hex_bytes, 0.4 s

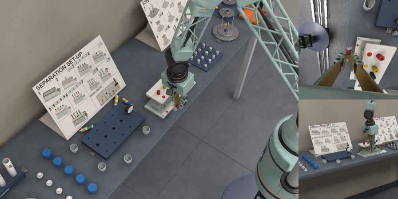R 155 1410 1103, 11 98 14, -78 0 62, 15. Camera 1492, 1 78 62, 100 -1 0

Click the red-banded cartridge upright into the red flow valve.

79D7FD5AA80E8C87DDFFF
